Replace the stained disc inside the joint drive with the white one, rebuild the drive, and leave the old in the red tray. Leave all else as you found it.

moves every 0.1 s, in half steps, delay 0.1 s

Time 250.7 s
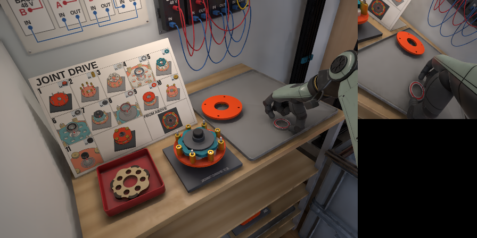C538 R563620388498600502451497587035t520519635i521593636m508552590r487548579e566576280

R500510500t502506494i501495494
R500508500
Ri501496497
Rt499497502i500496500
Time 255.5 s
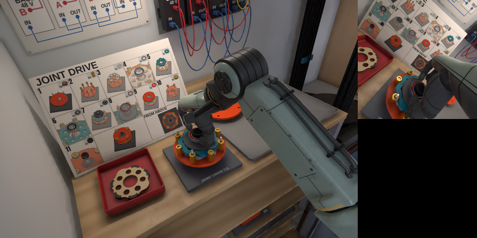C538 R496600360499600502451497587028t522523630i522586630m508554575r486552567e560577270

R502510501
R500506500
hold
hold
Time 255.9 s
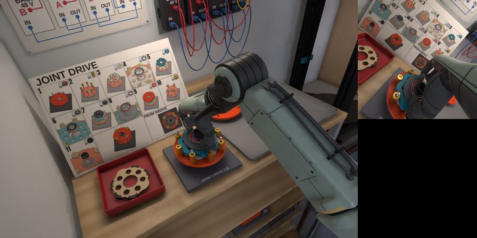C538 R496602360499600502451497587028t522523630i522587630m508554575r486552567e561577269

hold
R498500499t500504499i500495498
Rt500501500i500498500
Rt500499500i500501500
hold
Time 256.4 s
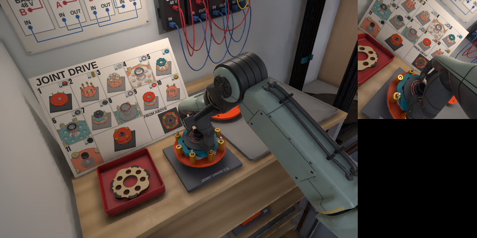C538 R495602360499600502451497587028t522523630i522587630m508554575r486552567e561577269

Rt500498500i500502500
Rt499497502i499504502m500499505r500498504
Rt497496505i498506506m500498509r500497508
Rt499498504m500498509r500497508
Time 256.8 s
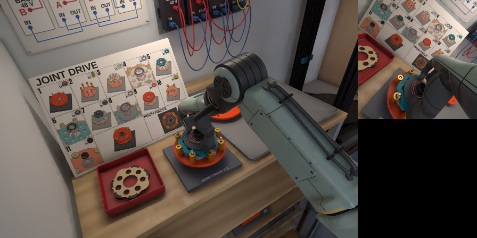C538 R495602360499600502451497587032t521520632i522590632m508553578r487551570e561577269

R500498500t499499502m500500507r500499506
Rt499500501m500500505r500499504
Rr500500503
R500500500m500500502
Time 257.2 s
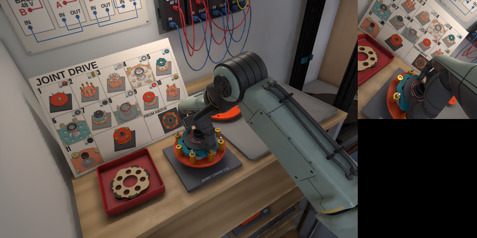C538 R495601360499600502451497587034t519520635i520594636m508552588r487548578e561577269

R500498500t501499500r500500501
R500496500
R500494500
R500486500
R500478500
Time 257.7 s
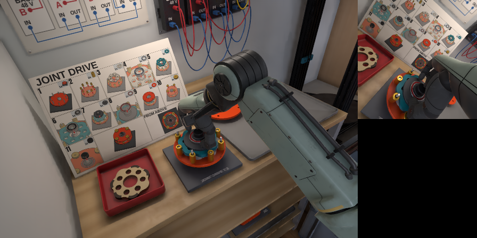C538 R495601360499600502451497587035t520519635i520594636m508552589r487548579e560577269

R500464500
R503458505
R514468534500494500500
R527484566498488499500
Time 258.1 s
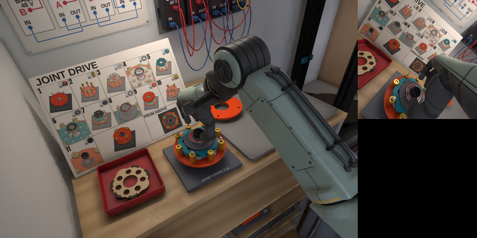C538 R496594360498600502451497587035t520519635i520594636m508552589r487548579e559576272

R539494587498484499500
R543498599499482497500
R544500601501482498500
R544502601500482500500
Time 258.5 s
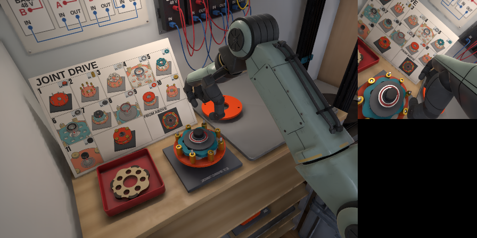C538 R503591378499600501441499581035t520519635i520594636m508552589r487548579e555574286

R543514599500482500500
R542530596501482498500
R537550586501484498500
R532562574500484500500
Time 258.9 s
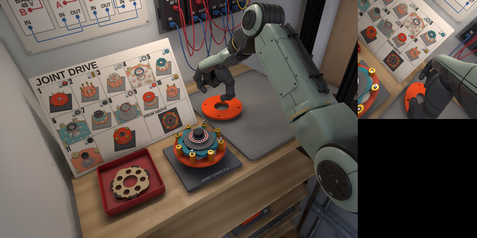C538 R513595400500600500430500571035t520519635i520594636m508552589r487548579e555569304

R525558557502486501500
R518544542503490499500
R509524522
R503508505
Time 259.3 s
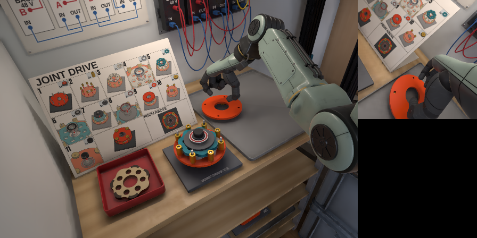C538 R519607414500600499422501563035t520519635i520594636m508552589r487548579e556564315

hold
hold
hold
hold
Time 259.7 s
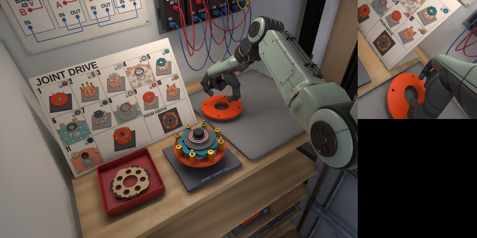C538 R519608414500600500422500563035t520519635i520594636m508552589r487548579e557564315

Rt500499501i500503500m500500501
Rt501486508i500518502m499506515r500500507
Rt501464508i502538499m497533540r498511532
Rt500448496i506550492m497571541r496555554
Rt498455484i507539488m498589520r494598536
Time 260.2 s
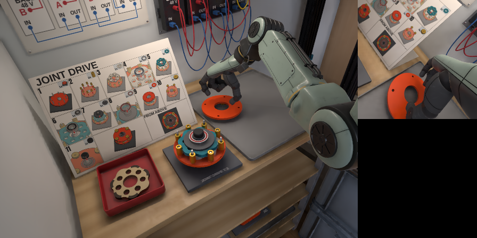C538 R519608414500600500422500563066t521502643i521614638m507561610r486549592e557564315

Rt498474484i505523490m500564499r499585510
Rt499491491m501530493r502552487
Rt500497496m501513494r502519490
Rr501509495
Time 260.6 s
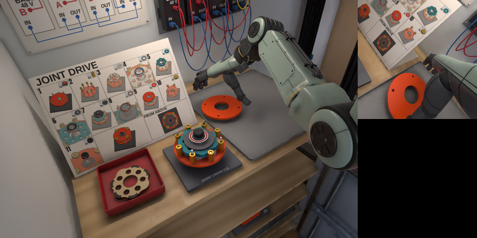C538 R519608414500600500422500563115t519457628i527655626m505649630r483647628e557564315

R500510500t500503502i500496504m500499504r500497504
R500528500t500505504i500494506m500496505r500496505
R501540498t500505504i500494505m500495505r500495505
R501540498t500504503i500494505m500494505r500495505
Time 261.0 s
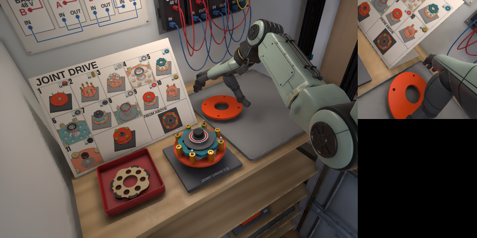C538 R519611414500600500422500563115t520459628i527652629m506652631r484652627e557564315

R500532500t500504505i500495504
R500522500t500504505i500497503r500497502
R500512500t500503503i500499501
Rt500504502i500497502m500497501
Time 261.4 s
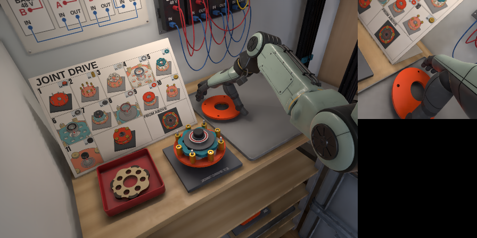C538 R519618414500600500422500563115t520464634i527646635m506646636r484647632e557564314

Rt500501501i500499500m499500500
Rt500501501i500498501m500499501r500497503
Rt499498499i500500501r500499501
Rt500502501i500497503m500495504r500496503
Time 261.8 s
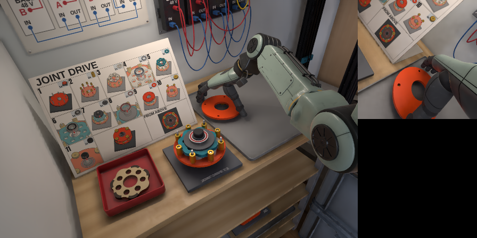C538 R519618414500600500422500563115t520467636i527644636m505645637r484646632e557564314

Rt500504502i500496504m500495504r500495504
Ri500495504m500495504r500495504
Rt500503502i500495504m500495504r500495504
Rt500503502i500494504m500495504r500495504
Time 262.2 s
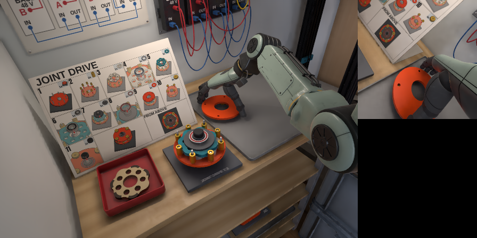C538 R519618414500600500422500563115t520470638i527640640m505640641r484640637e557564314

Rt500503502i500494504m500494504r500494504
Rt500503502i500493504m500494504r500494504
Rt500504502i500499500m500497501r500494503
Rt500506502i500496502r500495503
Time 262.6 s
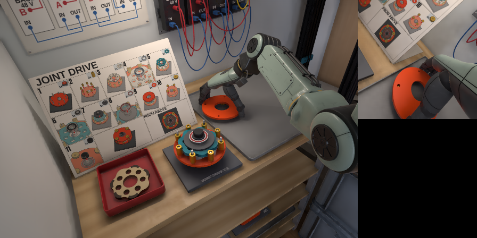C538 R519618414500600500422500563115t520473640i527634645m505634646r484633642e557564314

Rt500512504i500493503m500496500
Rt499516505i500488504m500493501
Ri500487504r500496501
Rm500492501
hold
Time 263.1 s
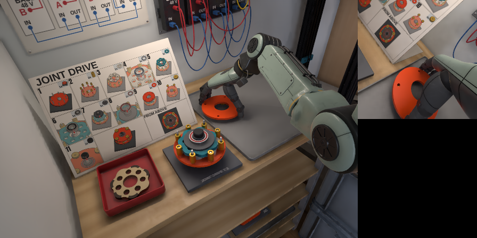C538 R519618414500600500422500563115t520477642i527634645m505634646r484630644e557564314

Rr500496501
R498500499
R498492499
R500482500
R500466500t497513503
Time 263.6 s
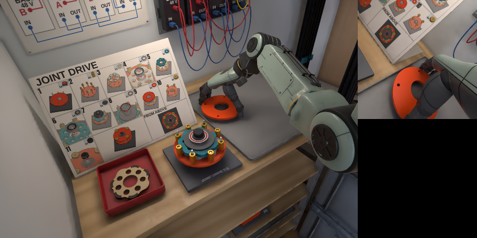C538 R519618414500600500422500563115t521477642i528634644m505634645r484629644e557564314

R499454497
R494444487
R488436473
R482428458
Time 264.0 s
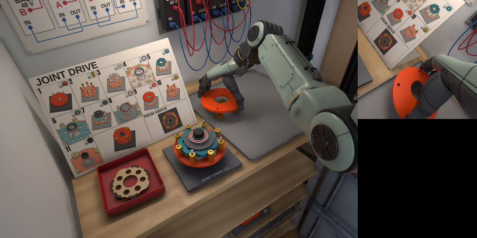C538 R518608413500600500422500563115t521477642i528634644m505634645r484629644e556565314

R478424446t496512503i499487504r501495501
R470436431
R465454421
R462478411
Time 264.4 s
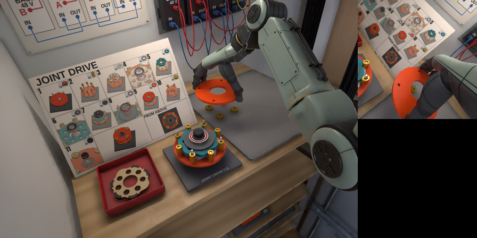C538 R513593401500600501422499563115t520477642i527634644m505634645r484629644e555568307

R460494406
R460502404
R460504406
R461504407t496512503m501492502r501496501
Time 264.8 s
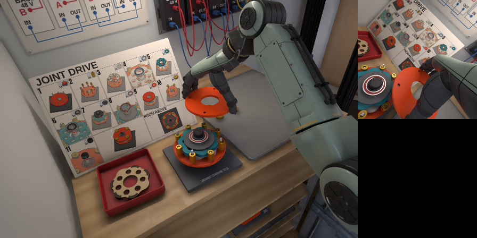C538 R505590381500600501422500563115t520477642i527634644m505634645r484629644e554573293

R462504411
R469504429
R477502448
R488500473
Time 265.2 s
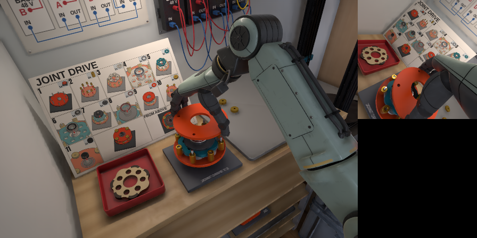C538 R497591362501600501422500563115t519477642i527634644m505634646r484629644e556576280

hold
Rt497511502
hold
R500500500
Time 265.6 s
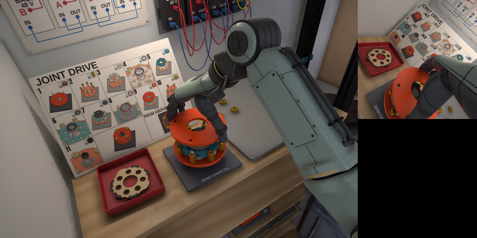C538 R495591359500600500422500563115t519477642i527634644m505634646r484629644e557576278

R500504500
R502508501
R502512501
R500512500
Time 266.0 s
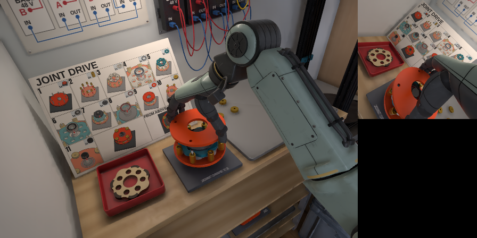C538 R496592359500600500422500563115t519478642i527634644m505635646r484630644e557576277

R500510500
R500510500
R500510500
R500510500t497509502m501491502r501494502
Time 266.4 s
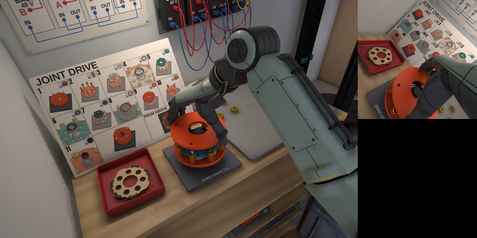C538 R496595359500600500422500563115t519478642i527634644m505635646r484630644e557576276

R500510500
R500510500
R500510500
R500510500
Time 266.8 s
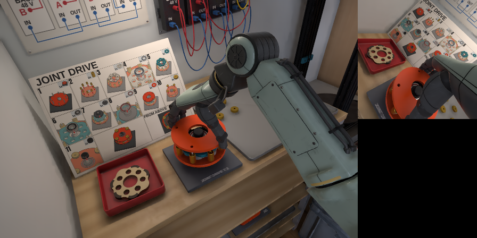C538 R496597359500600500422500563115t519477642i527634644m506634646r484629644e558576275

R500510500
R500510500
R501512498
R501512498
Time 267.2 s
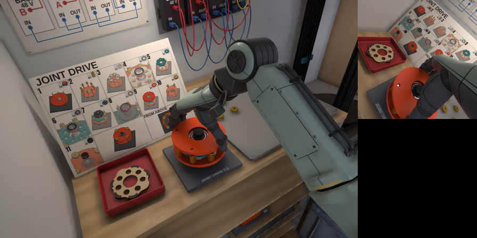C538 R495599359500600500422500563115t519477642i527633644m506634646r484629644e558576274

R500510500
hold
hold
Rt498509502i498487504m500491501
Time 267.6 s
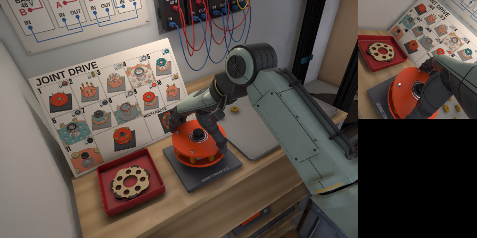C538 R496601359500600500422500563115t519477642i527633644m506634646r484629644e559576273

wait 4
Ri499488504m500492502r501496501
Rt498505501i500494502m500496501r500498501
Rt500499500i499500500m501500500r500501500
Ri500501500m500500499
Rt500499499i500501499m500501499r500501499
Rt499500499m500501499
Rt499499499i500501499m500502499r500502499
Rt500495497i500506496m500505496r500505496
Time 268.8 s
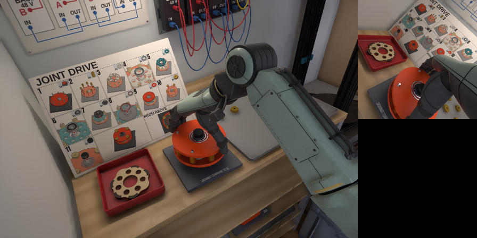C538 R496601359500600500422500563115t520474640i527635643m505636645r484631644e559576273

Rt503490494i500509493m500508493r500509493
Rt499492495i500509493m500508493r500513490
Rt499497498i500505496r500511492
hold
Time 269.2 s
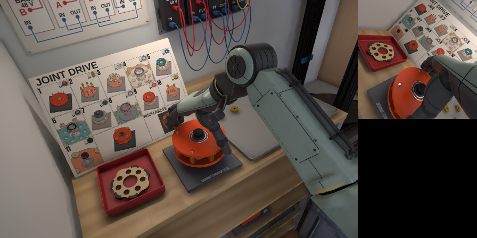C538 R496601359500600500422500563115t521465635i527644637m505643638r484640637e559576273

Rt500501500
R500494500
R500488500
R500478500
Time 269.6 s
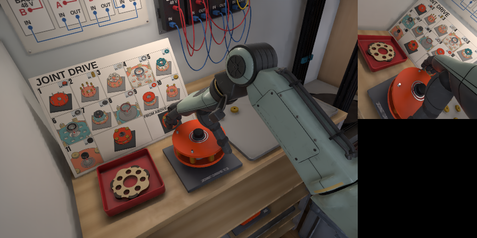C538 R496601359500600500422500563115t519466635i527645636m505646636r484646632e559576274

R500470500
R500462500
R500454500
R500464500
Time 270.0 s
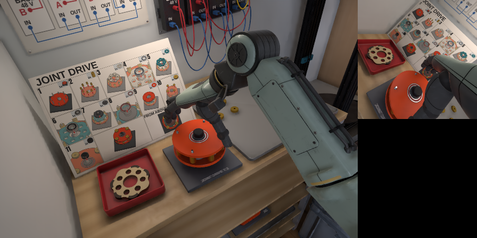C538 R496595359500600500422500563115t518467636i527645636m505646636r484646632e558576276

R500484500
hold
hold
hold
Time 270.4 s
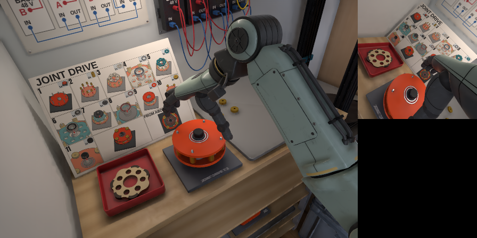C538 R496590359500600500422500563115t518467636i527645636m505646636r484646632e556576278

Rt501500500i500499501
Rt501505504i501494506m501497503r500488505
Rt503511508i503487510m502490508r499447505
Rt501516510i503483511m502484511r501411474
Rt501515508i502485508m502484510r503423447
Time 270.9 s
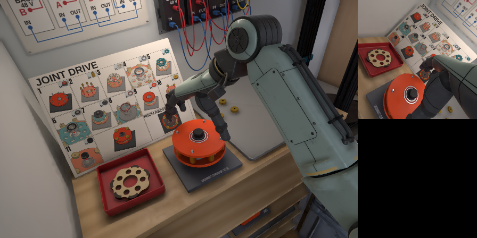C538 R496590359500600500422500563115t520474642i529637643m507639642r483608639e556576278

Rt500510504
hold
Rt499501500i500499500r501499492
Rt499503501m500499500r500500494
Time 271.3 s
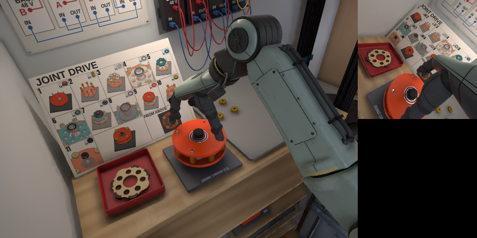C538 R496590359500600500422500563115t520487647i531625649m508626650r486548586e556576278

R506496515499504502500t499509501i500497500m500496500r500500495
R515492537499510502500t500512501i500493501m500492500
R526492561500516500500t500512500i500491500m500490500
R534496581501522498500t500510500i500490500m500490500
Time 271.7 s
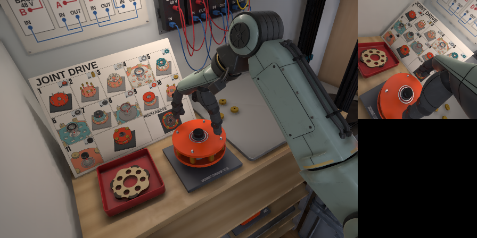C538 R498589364499600500426500567103t520497649i530619650m508620650r486549580e556575280

R537498592500526500500t500510500i500490500m500490500
R537500592500526500500t500511500i500490500m500490500
R539502593503524499500t500511500i500490500m500489500
R539504593503526499500t500511500i500490500m500489500
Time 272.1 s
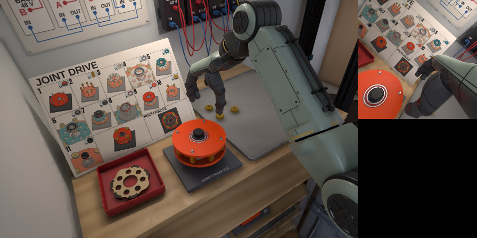C538 R506589384500600499439501580076t519511649i530605650m508607650r486548580e554573292

R537512590502526501500t500510500i500490500m500489500
R538526589503526499500t500509500i500489500m500489500
R535540585503526499500t500508500i500489500m500489500
R532548580503526499500t500508500i500489500m500489500
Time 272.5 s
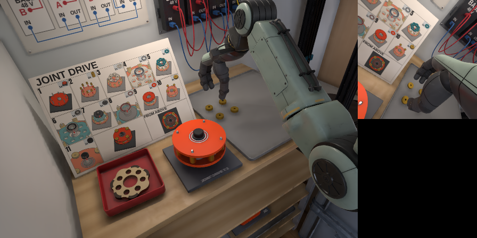C538 R514593405500600499456501590050t519523649i530592650m508592650r486548580e553569303

R533552578503526499500t500499500i500499500m500499500
R531554578503524499500t501506499i500497500m500497499r500500498
R525552563504522499500t500501500m500497500r501500500
R518546542504518501500t500503500i500495500r500500501
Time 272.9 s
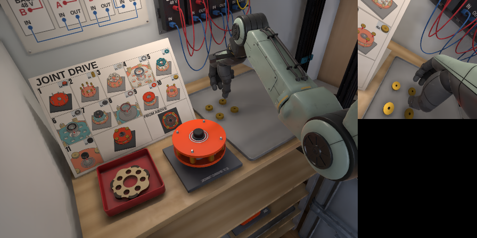C538 R521604422500600499474501596038t520529648i530586650m508586649r486549579e552565312

R508530520502510501500t500502500i500498500m500499500r500500501
R503512505503504499500t501511498i500495499m500496499r500500497
R498502499t500499500i501500500m501500500r500499500
Rt500504499i500497499m500497499r500500499
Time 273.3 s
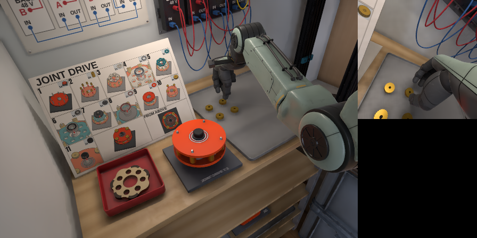C538 R523609426500600500480500598027t520535648i530580649m508581649r487548578e552564315

Rt499495501i500501501m500501501r500500502
hold
R500504500
R498516499
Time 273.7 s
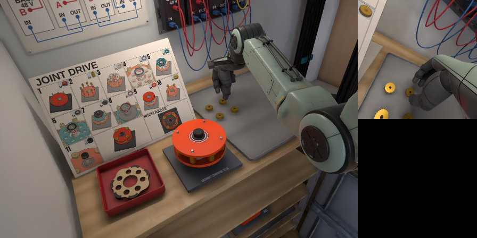C538 R523610426500600500480500598032t519531648i531581650m508582650r487548580e552564314

R497530501
R499534502
R500528500
R501520498
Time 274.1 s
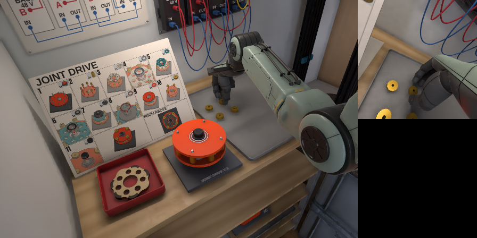C538 R523616426500600500480500598032t519530648i531581650m508582650r487548580e552564314

R501514498
hold
hold
Rt500502500i500497500m500497500
Rt500505500i500494500m500494500
